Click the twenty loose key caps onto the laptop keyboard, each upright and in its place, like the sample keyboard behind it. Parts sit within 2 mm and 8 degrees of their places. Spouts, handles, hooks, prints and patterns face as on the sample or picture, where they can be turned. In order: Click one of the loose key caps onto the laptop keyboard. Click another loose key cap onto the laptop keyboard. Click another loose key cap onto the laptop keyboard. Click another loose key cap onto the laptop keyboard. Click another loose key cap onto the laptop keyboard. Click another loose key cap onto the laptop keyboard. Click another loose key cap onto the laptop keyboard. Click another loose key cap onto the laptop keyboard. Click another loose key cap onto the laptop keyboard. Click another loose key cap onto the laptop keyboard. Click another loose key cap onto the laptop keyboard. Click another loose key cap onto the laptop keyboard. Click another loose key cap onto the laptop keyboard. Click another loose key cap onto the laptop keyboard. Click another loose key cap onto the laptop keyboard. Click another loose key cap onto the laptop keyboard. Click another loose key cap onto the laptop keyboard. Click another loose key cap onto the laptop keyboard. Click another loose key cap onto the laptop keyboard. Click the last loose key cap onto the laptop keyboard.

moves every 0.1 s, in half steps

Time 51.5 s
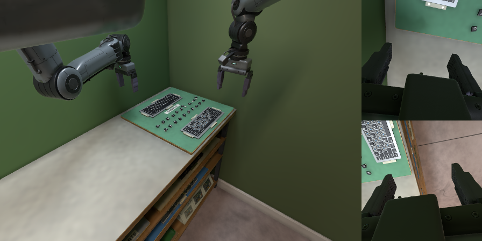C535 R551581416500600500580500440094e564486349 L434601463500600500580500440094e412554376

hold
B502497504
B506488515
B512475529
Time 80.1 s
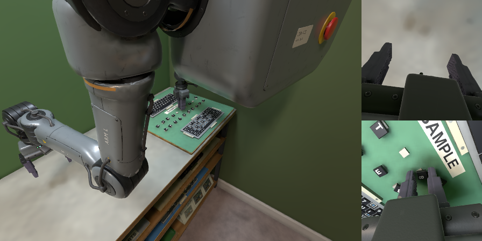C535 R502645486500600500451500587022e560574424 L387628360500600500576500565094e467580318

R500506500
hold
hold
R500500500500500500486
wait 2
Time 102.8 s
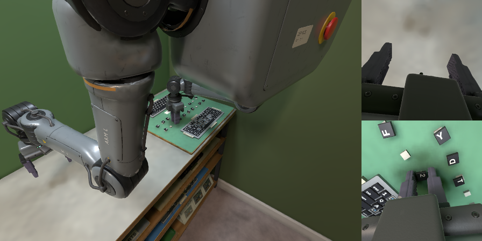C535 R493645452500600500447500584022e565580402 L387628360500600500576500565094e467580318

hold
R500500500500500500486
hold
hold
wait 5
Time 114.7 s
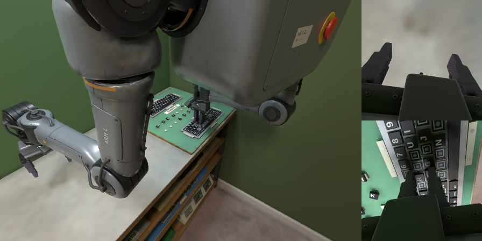C535 R525644451500600500581500441022e582581384 L387628360500600500576500565094e467580318

R500518500
R500520500
hold
hold
hold
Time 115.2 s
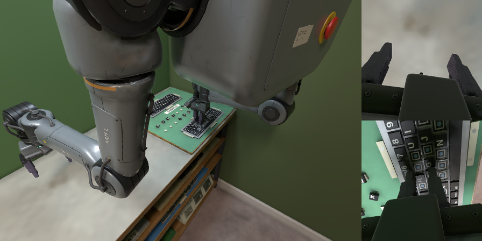C535 R525645452500600500581500441022e582581384 L388628360500600500576500565094e467580318

R500500500500496500500
R495482503500490500500
R478472509501478502500
R459476516501466502500
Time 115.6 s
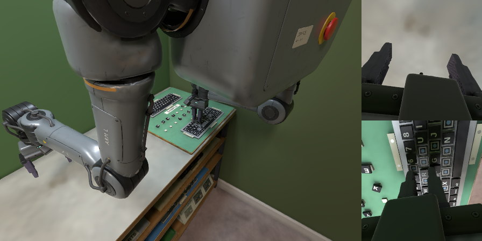C535 R522641453500600500587500451022e582582387 L388628360500600500576500565094e467580318

R435486523500462500500
R420492528500462500500
R422496527500460500500
R435502521500460500500
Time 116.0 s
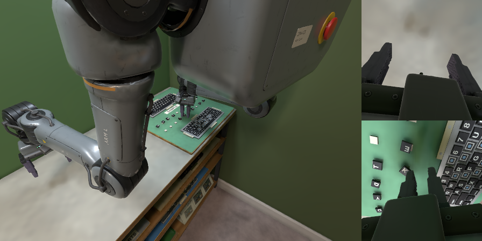C535 R505640458500600500598500479022e572582396 L387628360500600500576500565094e467580318

R454508516500462500500
R470508511501458502500
R485506505501436502500
R496502502500420500500
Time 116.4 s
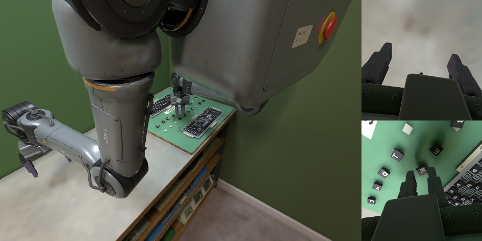C535 R500641460500600500598500521022e566581399 L387628360500600500576500565094e467580318

R500500500500444500500
hold
R500500500
R500500500500500500500
R500502500
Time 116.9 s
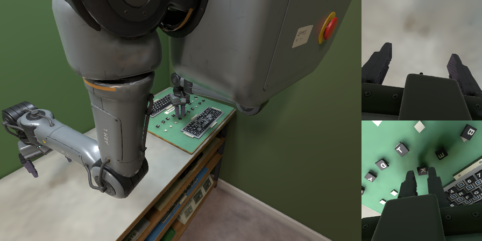C535 R500641460500600500593500537022e566581399 L387628360500600500576500565094e467580318

R500512500
R500520500
R502520499
R500514500
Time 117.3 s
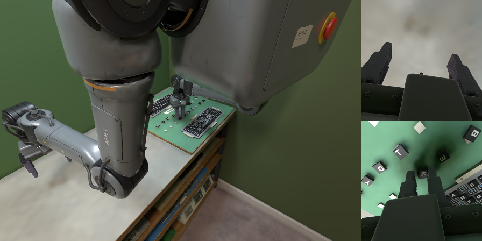C535 R500644460500600500593500537022e566581399 L387628360500600500576500565094e467580318

hold
R500502500
R500500500500502500486
hold
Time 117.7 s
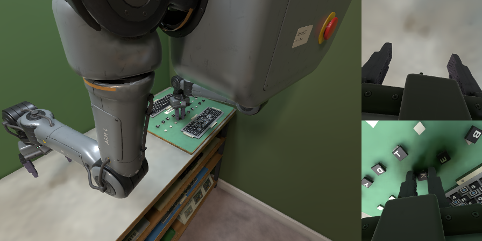C535 R500645460500600500593500537022e566581399 L387628360500600500576500565094e467580318

R500500500
hold
hold
hold
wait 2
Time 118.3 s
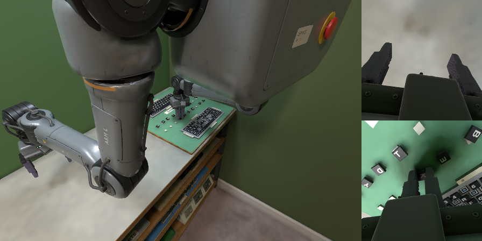C535 R500645460500600500593500537015e566581399 L387628360500600500576500565094e467580318

R503488501500496500500
R507476501500490500500
R526478503500478500500
R547484506500466500500
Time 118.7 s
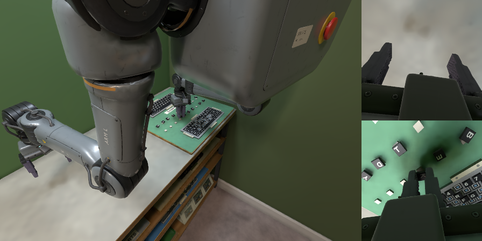C535 R502641461500600500589500545015e568581398 L387628360500600500576500565094e467580318

R575490508500462500500
R592492510500462500500
R599496511500462500500
R597498510500460500500
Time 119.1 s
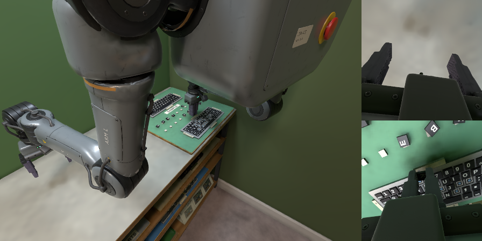C535 R521640463499600500573500569015e575582390 L387628360500600500576500565094e467580318

R587502509499462498500
R575506508499462498500
R555508508500462500500
R536508505500458500500
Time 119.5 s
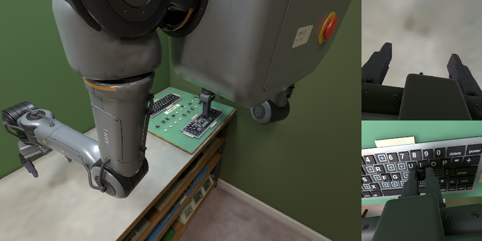C535 R537641465499600500549501587015e576581384 L387628360500600500576500565094e467580318

R516504501502440499500
R504502500502422499500
R501500502500414500500e483500515
R498500501498412501500
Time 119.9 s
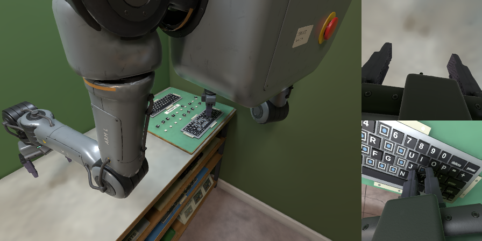C535 R540641465500600500497500600015e575581385 L387628360500600500576500565094e467580318

R498500501500412500500
R499500498500412500500
R500500500500412500500
R498500501500418500500
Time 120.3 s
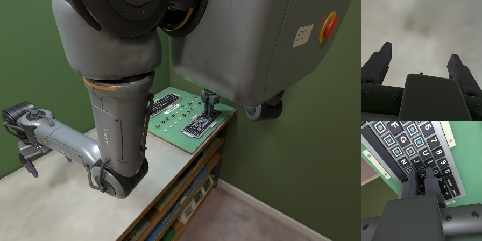C535 R539641465500600500435500576015e572582388 L387628360500600500576500565094e467580318

R500500500500450500500
R500500500500484500500
hold
hold
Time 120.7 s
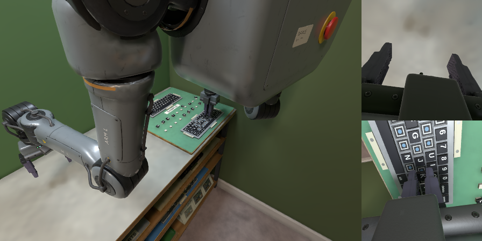C535 R539641465500600500419500559015e571582390 L387628360500600500576500565094e467580318

R500508500
R500518500
R503518501
R503510501500500500510
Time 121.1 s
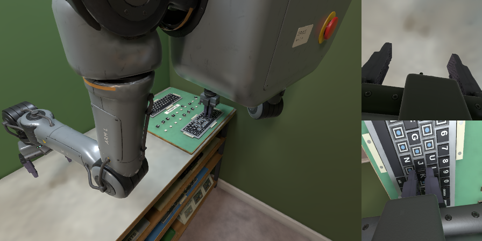C535 R540644465500600500420500560015e575582391 L387628360500600500576500565094e467580318

R500504500500498500507
R497502499
hold
hold
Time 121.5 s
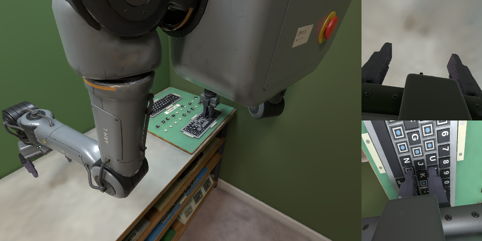C535 R539645465500600500419500559022e576582392 L387628360500600500576500565094e467580318

hold
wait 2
R498496501
R496492504
R487494511
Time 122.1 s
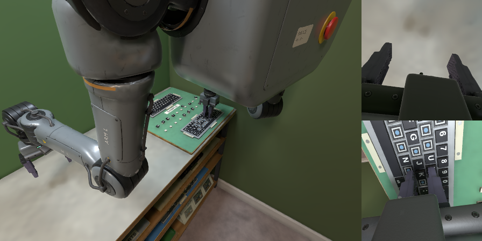C535 R539644466500600500419500559022e575582392 L387628360500600500576500565094e467580318

R482500513
R488508508
R495516503
R500518500
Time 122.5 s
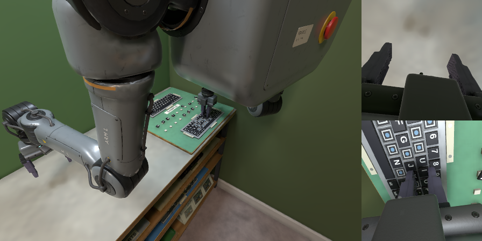C535 R536645467500600500419500559022e575581395 L388628360500600500576500565094e467580318

R500520500
hold
R502522499500502500500
hold
hold
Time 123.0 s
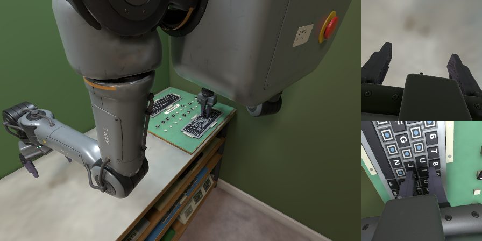C535 R536645467500600500419500559023e575581395 L388628360500600500576500565094e467580318

R500500500500504500500
R496482504500506500500
R485472519502512499500
R472476534502518499500
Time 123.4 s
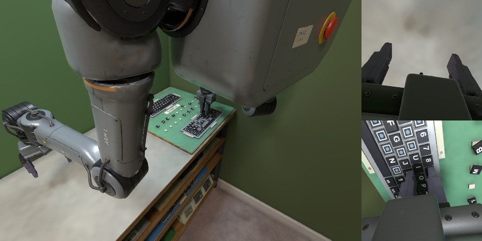C535 R534641470500600500423500564022e570582395 L387628360500600500576500565094e467580318

R455486549500520500500
R445492561500520500500
R447496560500522500500
R456502551500522500500
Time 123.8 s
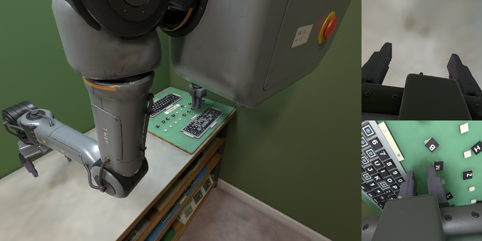C535 R523640482500600500435500576022e566579408 L387628360500600500576500565094e467580318

R466508535500520500500
R478508522500518500500
R490506512500512500500
hold
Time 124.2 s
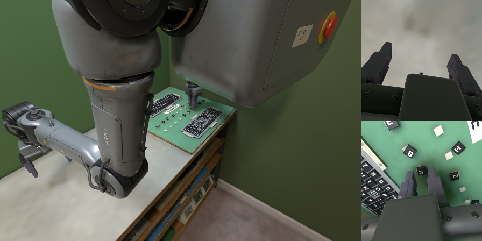C535 R519641487500600499443501582022e565577415 L387628360500600500576500565094e467580318

hold
hold
hold
R499510498
R499522498
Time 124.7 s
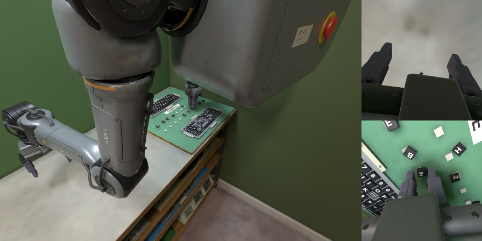C535 R518643486500600499443501582022e566577416 L387628360500600500576500565094e467580318

R500522500
R501514502
R498504501501500502500
R500500500
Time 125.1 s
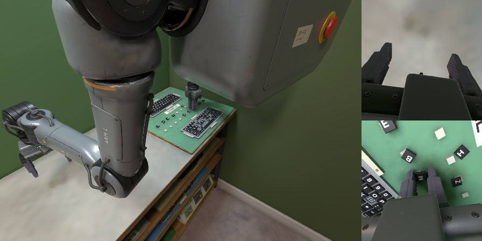C535 R518645486500600500443500582022e567577417 L387628360500600500576500565094e467580318

hold
R500500500500500500486
hold
hold
hold
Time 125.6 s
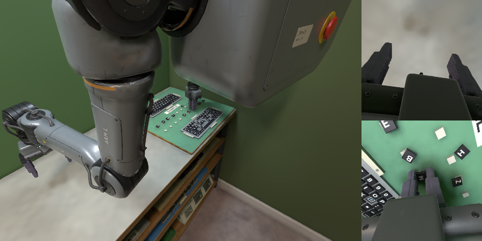C535 R519645486500600500443500582015e567577417 L387628360500600500576500565094e467580318

hold
hold
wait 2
R502488499500504500500
R504476496500510500500
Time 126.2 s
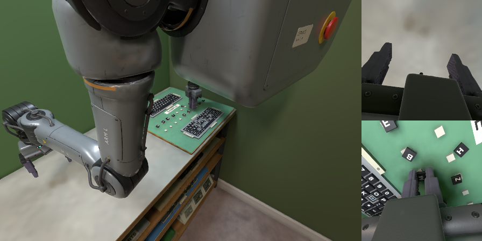C535 R519643486500600500445500584015e567577416 L387628360500600500576500565094e467580318

R514478482500522500500
R528486466500532500500
R544490449499538498500
R554492438499538498500
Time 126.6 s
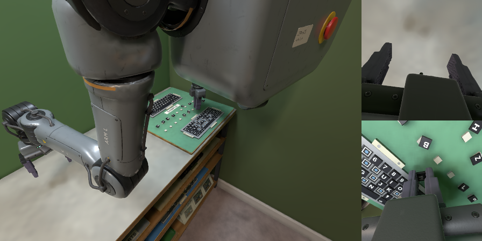C535 R526640478500600500467500595015e568580405 L387628360500600500576500565094e467580318

R557496434500538500500
R558500436500538500500
R552504443500538500500
R542506450499538498500
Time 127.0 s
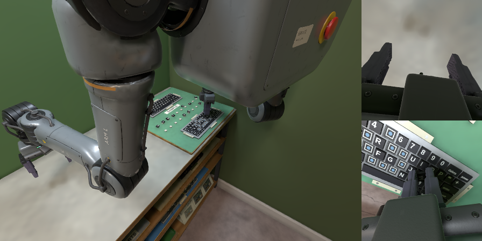C535 R538640464500600500496500600015e573581387 L387628360500600500576500565094e467580318

R531508463499540498500
R520508477500544500500
R509504491500566500500
R501502497500592500500
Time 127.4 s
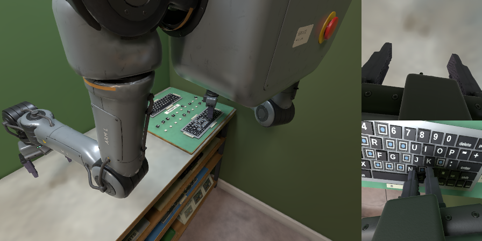C535 R542641460500600500540500592015e578581379 L387628360500600500576500565094e467580318

R500500500500604500500
R500500500500606500500
R500500500500606500500
R500500500500606500500
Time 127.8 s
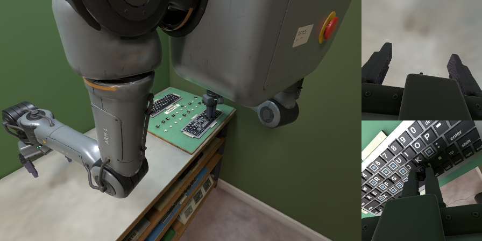C535 R542641460500600500594500534015e580581379 L387628360500600500576500565094e467580318

R500500500500606500500
R500500500500606500500
R500500500500604500500
R500500500500598500500
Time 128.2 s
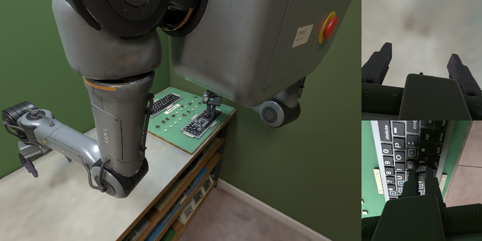C535 R542641460500600500590500457015e582581379 L387628360500600500576500565094e467580318

R500500500500562500500
hold
R500500500499502498500
hold
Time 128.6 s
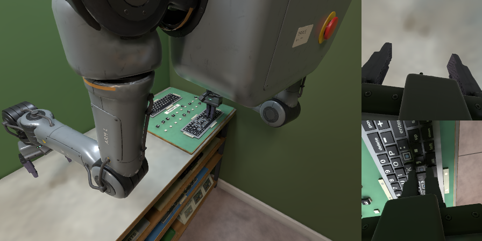C535 R542641460500600500581500441015e583581381 L387628360500600500576500565094e467580318

R500500500500500500500
R500502500
R501510502
R501518502
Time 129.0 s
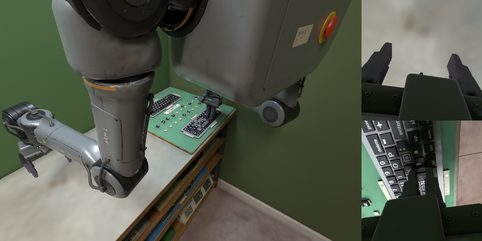C535 R542643460500600500581500441015e583581381 L387628360500600500576500565094e467580318

R500516500
R500510500500500500510
R501506502500500500507
hold
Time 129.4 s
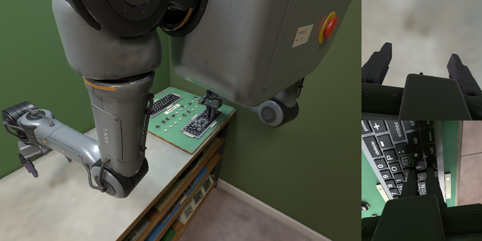C535 R542645460500600500581500441024e582581380 L387628360500600500576500565094e467580318

hold
hold
hold
hold
hold
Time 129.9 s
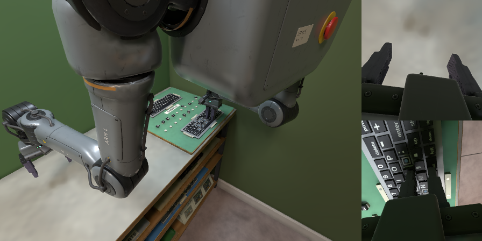C535 R542645460500600500581500441022e582581380 L387628360500600500576500565094e467580318

R496496502
R493492504
R487494509
R484500512
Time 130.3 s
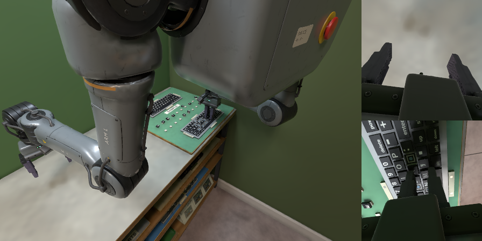C535 R540644462500600500581500441022e581581382 L387628360500600500576500565094e467580318

R487508509
R493516504
R497518499
R499520498
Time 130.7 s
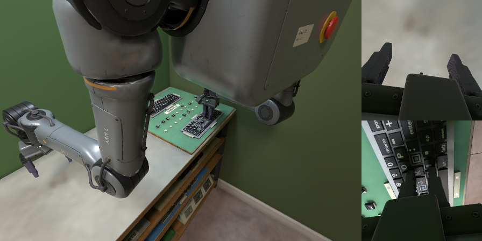C535 R539645463500600500581500441022e580581384 L388628360500600500576500565094e467580318

hold
hold
R500500500500498500500
R498482505
R494474525501494502500
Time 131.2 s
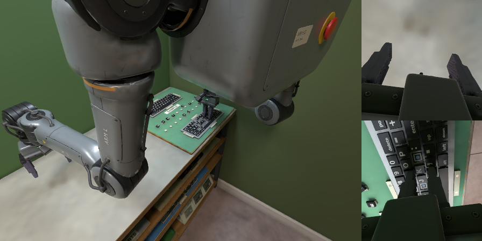C535 R538642464500600500581500442022e580581384 L387628360500600500576500565094e467580318

R492478551503490501500
R486486576500488500500
R482490596500488500500
R481494601500490500500
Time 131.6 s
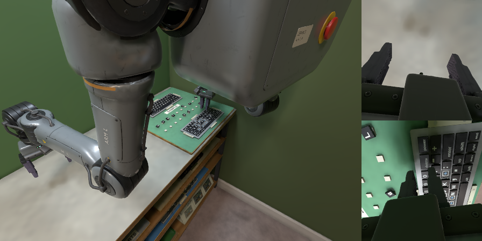C535 R535640481500600500586500449022e573581397 L387628360500600500576500565094e467580318

R482498598500490500500
R483500588500488500500
R486502576502488499500
R490506556502490499500
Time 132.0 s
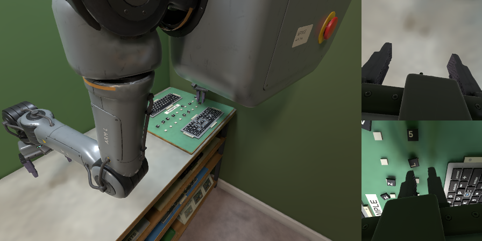C535 R531640500500600500590500457022e565578414 L387628360500600500576500565094e467580318

R494508537500490500500
R497506517
R500502504
hold
